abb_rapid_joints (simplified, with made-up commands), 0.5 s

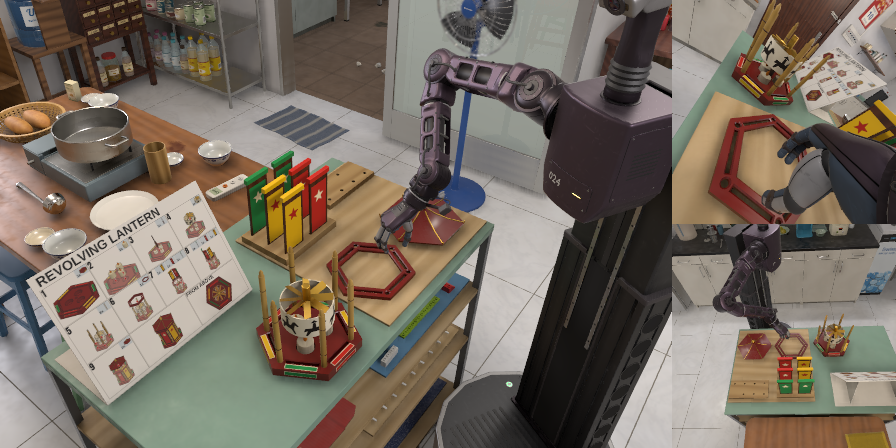R joints 38 82 -96 126 -8 -45 98, 317 -294 79, 1 1 -100, 100 -3 1, 41, tips 13 13 105, 20 66 105, 5 66 105, -8 34 55, -18 33 50. Torso joints 780. Base. Camera 894 700 1049, -30 -72 -62, -92 39 0
MoveAbsJ [37.8,82.3,-95.8,126.2,-7.6,-44.9,97.9], v10, fine, tool0;
g_MoveTo 40.9;
Set_thumb [12.9,12.6,104.7];
Set_index [19.8,65.9,105.1];
Set_middle [5.4,66.3,105.0];
Set_ring [-8.5,33.7,55.3];
Set_little [-17.6,32.7,50.1];
Set_torso [780.2];
Set_base [0.0,0.0,0.0];

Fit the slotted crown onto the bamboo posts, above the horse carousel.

MoveAbsJ [32.4,81.0,-97.3,122.2,-17.3,-43.4,105.1], v80, fine, tool0;
g_MoveTo 41.2;
Set_thumb [13.0,12.7,104.7];
Set_index [19.9,65.7,105.1];
Set_ring [-8.6,33.6,55.2];
Set_little [-18.0,33.1,49.8];
Set_base [0.1,-0.1,0.0];
